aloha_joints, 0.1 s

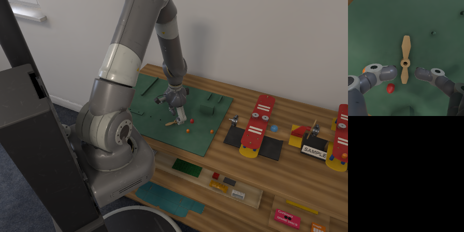R joints -30 40 3 119 -12 24 -50, 445 246 800, 0 0 -100, 15 99 0, 29, tips 0 -27 158, 30 125 157, 0 25 160, -30 123 158. Torso joints 772. Base. Camera -50 -518 1636, 40 63 -67, 84 -55 -2
[-0.521, 0.696, 0.054, 2.079, -0.206, 0.423, -0.873, 0.19, 0.000, -0.027, 0.158, 0.030, 0.125, 0.157, 0.000, 0.025, 0.160, -0.030, 0.123, 0.158, 0.772, 0.000, 0.000, 0.000]

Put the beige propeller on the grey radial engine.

[-0.526, 0.731, 0.049, 2.072, -0.202, 0.388, -0.859, 0.19, 0.000, -0.027, 0.158, 0.030, 0.124, 0.157, 0.000, 0.025, 0.159, -0.030, 0.125, 0.157, 0.772, 0.000, 0.000, 0.000]
